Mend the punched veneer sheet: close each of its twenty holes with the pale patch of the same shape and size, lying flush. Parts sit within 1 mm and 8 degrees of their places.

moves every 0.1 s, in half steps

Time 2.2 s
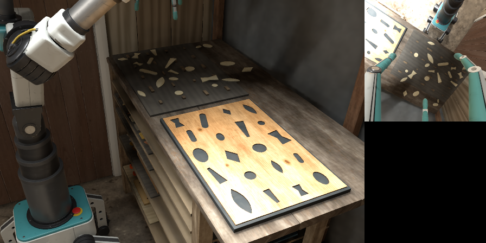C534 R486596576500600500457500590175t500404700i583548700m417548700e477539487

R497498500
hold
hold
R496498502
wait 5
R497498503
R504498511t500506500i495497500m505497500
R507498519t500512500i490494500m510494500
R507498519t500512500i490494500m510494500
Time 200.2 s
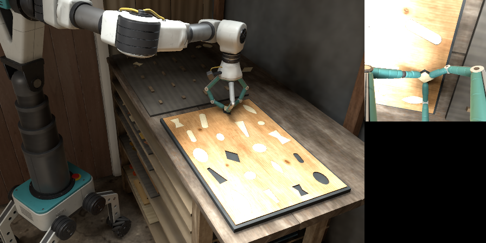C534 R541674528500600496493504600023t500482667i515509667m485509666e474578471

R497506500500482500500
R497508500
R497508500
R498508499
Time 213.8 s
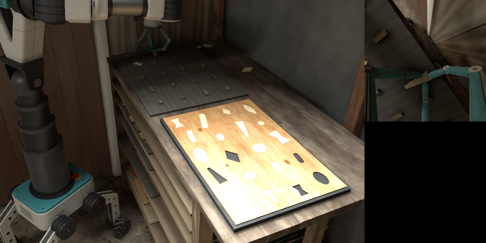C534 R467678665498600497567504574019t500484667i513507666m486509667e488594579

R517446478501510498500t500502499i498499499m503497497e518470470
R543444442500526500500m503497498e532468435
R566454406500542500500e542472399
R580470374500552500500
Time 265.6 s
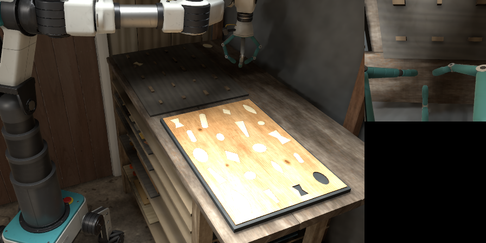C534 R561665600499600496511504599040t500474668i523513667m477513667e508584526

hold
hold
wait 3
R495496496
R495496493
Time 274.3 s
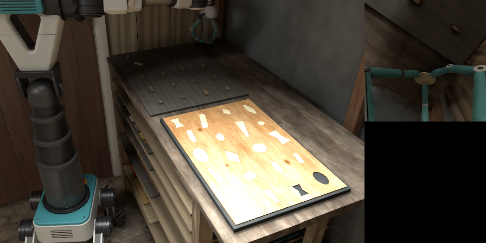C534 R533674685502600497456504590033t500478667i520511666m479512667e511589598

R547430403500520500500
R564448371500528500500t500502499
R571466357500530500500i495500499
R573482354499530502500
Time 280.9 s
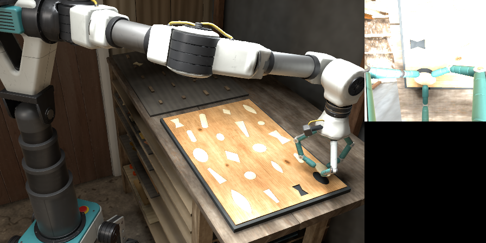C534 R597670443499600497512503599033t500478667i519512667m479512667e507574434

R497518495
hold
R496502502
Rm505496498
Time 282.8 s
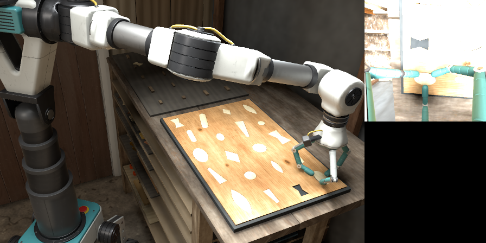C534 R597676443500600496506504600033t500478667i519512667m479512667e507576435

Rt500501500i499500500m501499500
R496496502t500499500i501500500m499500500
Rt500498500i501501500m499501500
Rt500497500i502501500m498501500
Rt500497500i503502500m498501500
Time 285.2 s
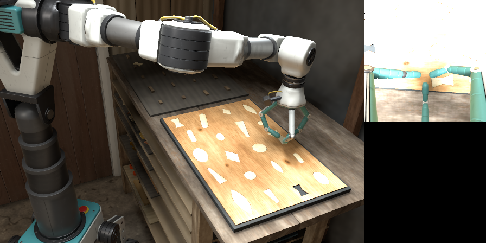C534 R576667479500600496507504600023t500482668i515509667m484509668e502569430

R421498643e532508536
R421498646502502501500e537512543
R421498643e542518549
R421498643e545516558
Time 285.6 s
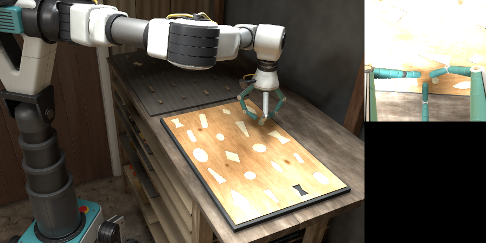C534 R563667503500600496508504600023t500482668i516509667m484509668e507570436

R418498643e549522566
R418498641500502500500
R415498641
R414496640
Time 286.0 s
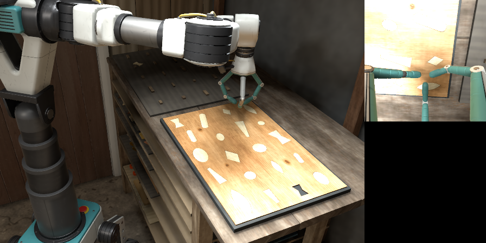C534 R550667528500600496509504599023t500482668i516509667m484509668e516573448

R411496637502502501500
R408498634
R406498633
R402498632
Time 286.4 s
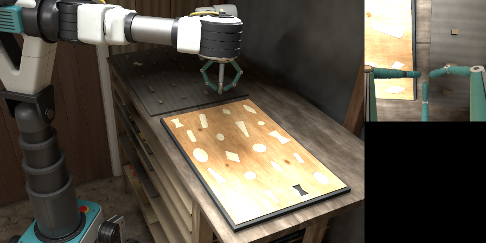C534 R535667552500600496510504599023t500482668i516509667m484509668e524577465

R399496629
R394496625500502500500
R393496621
R388498620e508524631
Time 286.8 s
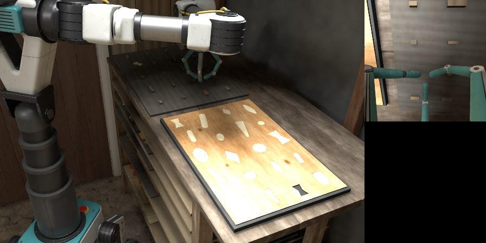C534 R517667574500600496511504599023t500482668i516509667m484509668e528583487

R386498616503502500500
R383496613503502500500
R379496609
R377496608
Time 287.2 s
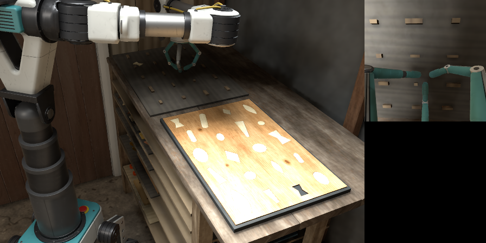C534 R498667594500600496512504599023t500482668i516509667m484509668e527587510

R374498606502502501500e463518637
R373498601
R370498599
R367500596
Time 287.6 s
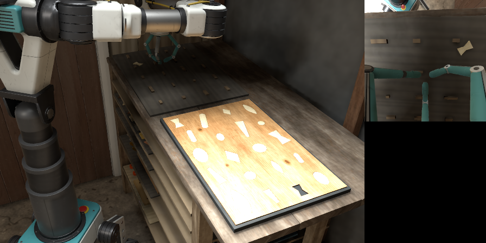C534 R476667612499600496513504599023t500482668i516509667m484509668e520590534

R369504593
R381508582501502498500e430514606
R400512567e437510585
R428518546
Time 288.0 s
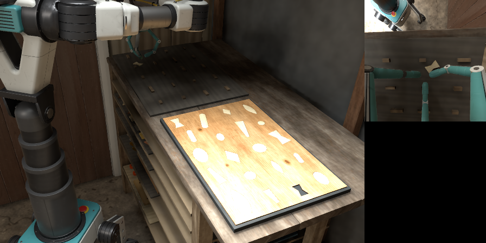C534 R456669627500600496514504599023t500482668i516509667m484509668e507593554

R455524527
R477524512
R490518502
hold
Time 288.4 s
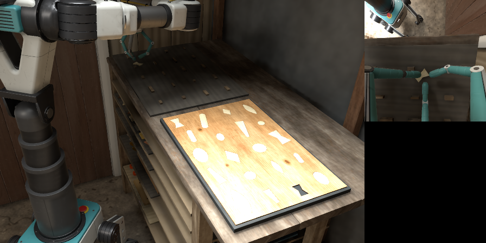C534 R450673631500600496514504599023t500482668i516509667m484509668e503595559

hold
R498498499
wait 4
R498498496
hold
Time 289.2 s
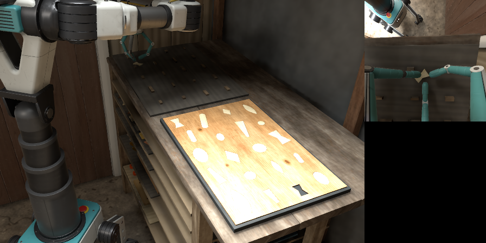C534 R450674631500600497514503599023t500482668i516509667m484509668e503595559

hold
hold
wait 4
R498506499
R500516497
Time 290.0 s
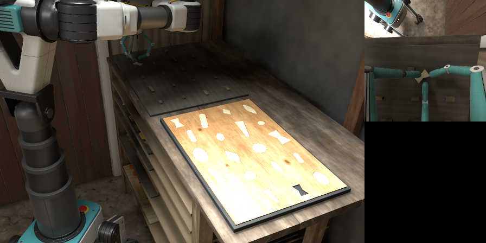C534 R450674631500600497514503599023t500482668i516509667m484509668e503595558

R500522497
R500522497
R498516499
R497512497
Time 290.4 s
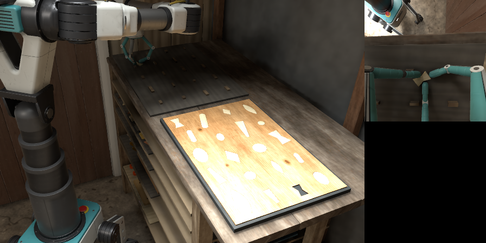C534 R451678631500600497514503599023t500482668i516509667m484509668e503597558

hold
hold
hold
R498500499t500505500i496498500m504497500
hold
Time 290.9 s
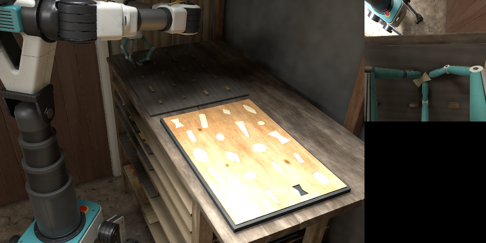C534 R450679631500600497514503599018t500485667i514508667m486508668e503598558

Rt500505500i496498500m504498500
Rt500505500i496498500m505498500
Rt500501499i498499499m502499499
Rt500502498i495497497m505497497
Rt500502498m506497496
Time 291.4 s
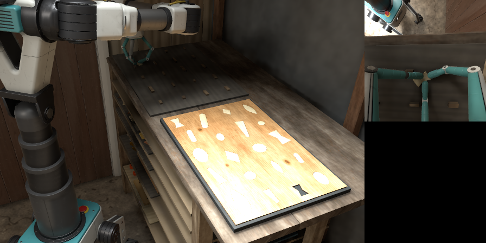C534 R451679631500600497514503599013t500488666i511506667m488506668e503598558

Rm505498497
Rt500503499m506497497
Rt500504498i494497497m506497496
Rm507496496
Rt500505497i493496496
R498494499t500504498i494497497
R498486499m506497496
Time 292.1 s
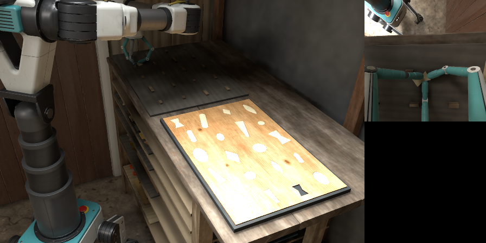C534 R451679630500600496514504599013t500489666i511506667m488506667e503598558

R503470497t500503499i495497498m506497497
R514450493
R542444476500502500500i496497498
R583448450500506500500m505497497e560468430
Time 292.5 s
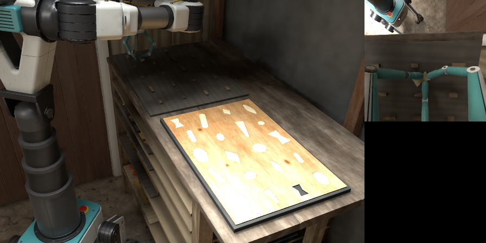C534 R455671629500600497514503599012t500488667i511506667m488506667e506595556

R617464426499510502500e576470399
R633476411500510500500
R632486403500510500500
R630492398500510500500i497498498m504498498
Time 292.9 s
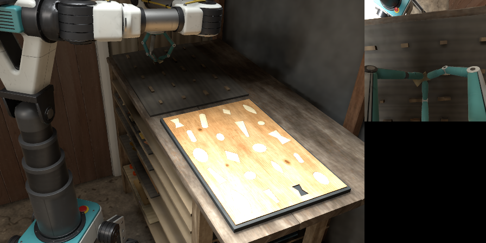C534 R477668614499600497520503598012t500488667i511506667m488506667e519591537

R626494394498512499500
R624496390498512499500
R619498386498512499500
R616498384500512500500
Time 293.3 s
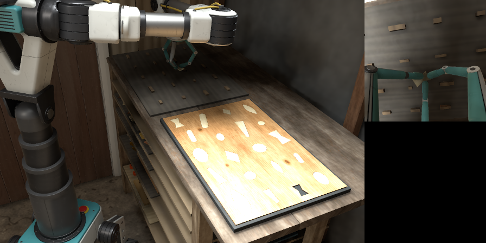C534 R499667595499600497527503596012t500489667i511506667m488507667e527588513

R613496381500512500500
R609496377497512500500
R606496375497512500500
R600498369498512499500
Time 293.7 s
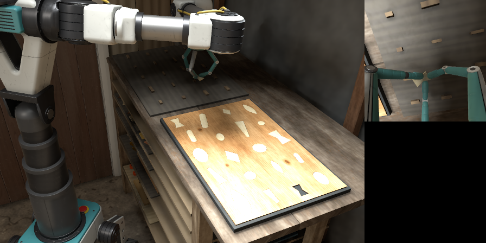C534 R518667574498600497534504594012t500488667i511506667m488507667e528584488

R597498367498510499500
R592496363498510499500
R589496360498512499500e466470378
R586496358498512499500
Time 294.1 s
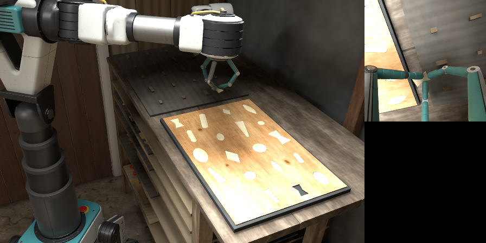C534 R535667550499600497540504591012t500488667i511506667m488507667e524577465

R580498355500512500500
R574498353500512500500
R571498350498512499500
R567496349498512499500t500503498m503497498e444476412
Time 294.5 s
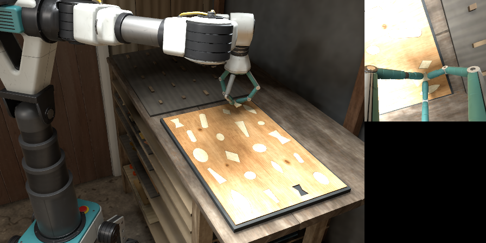C534 R548667525498600497547504588012t500488667i511506667m488507667e515572447

R566498348498512499500e443478419
R563496348500512500500e445484429
R560496345498512499500e446486434
R555496344498512499500
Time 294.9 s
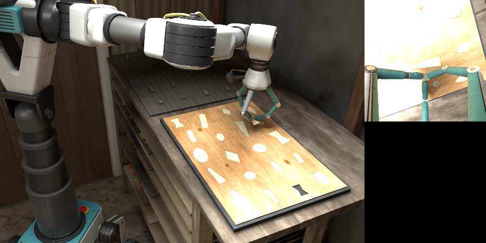C534 R559667499498600497553503585012t500488666i511506667m488506667e505569433

R554498343498512499500
R552498342498512499500
R550498342500510500500e463498466
R548496341498510499500e470506471
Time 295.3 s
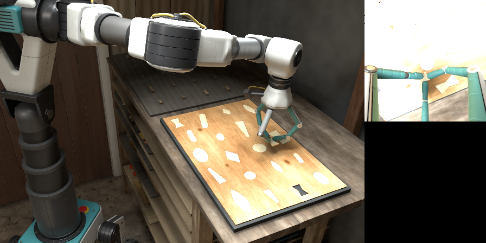C534 R568667471498600497558503581012t500488666i511506667m488506667e497566425

R547498342498510499500
R547500342498508499500
R543502352498506499500
R536504370
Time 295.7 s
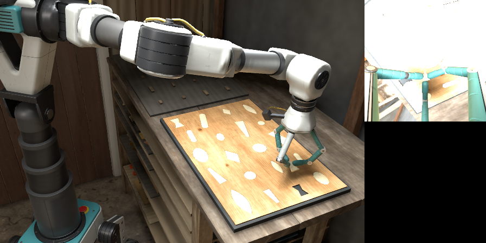C534 R576668445498600497562503578012t500488666i511506667m488506667e492567421

R525508400498502499500
R517516435
R508520467
R502520489
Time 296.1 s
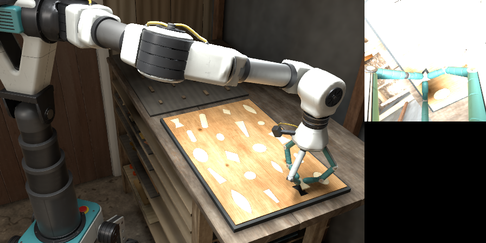C534 R580671433498600497562503578012t500488666i511506667m488506667e493569421

R498512499
hold
hold
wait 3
R497498503
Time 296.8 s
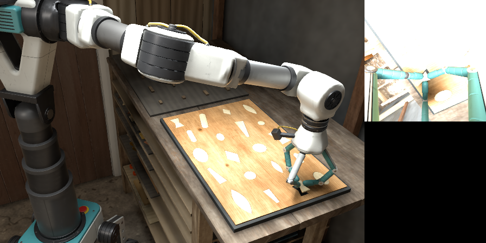C534 R580672433498600497562504578012t500488666i511506667m488506667e493570421

R496498505
Rm503496499
hold
hold
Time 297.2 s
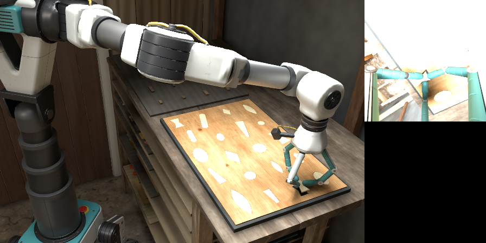C534 R580673433498600497562504578012t500488666i511506667m488506668e493570421

R499496502502500501500
hold
hold
hold
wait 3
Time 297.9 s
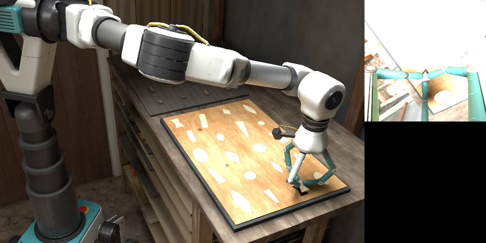C534 R580672433498600498562503578012t500488666i511506667m488506668e493570421

R496504505500496500500e510520506
R496512505500490500500e512522508
R496516505
R497514503498494499500
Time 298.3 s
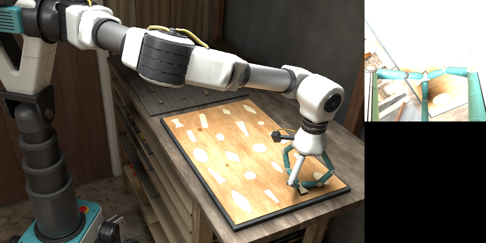C534 R580675434498600498559503581012t500488666i511506667m488506668e493572421

R497510503t500504497i498498499m503496497
R497506503
hold
hold
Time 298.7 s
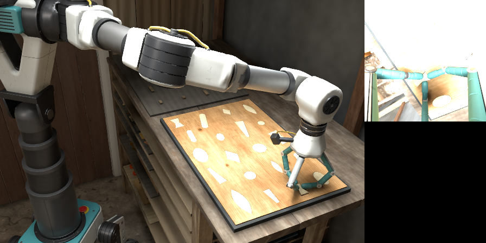C534 R580676434498600497559504581012t500488666i511506667m488506667e493572421

hold
Rt500503499i499499500m502497499
Rt500501500m501499500
Rt500499500i501500500m499500500
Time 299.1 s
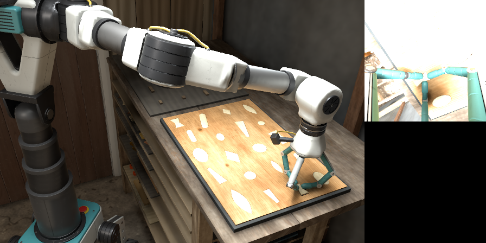C534 R580676434498600497559504581013t500488666i511506667m488506667e493572421

Rt500498500i501501500m499501500
Rt500498500i502502500m498501500
hold
Ri502501500m498501500
hold
Rm499501500
R497496500
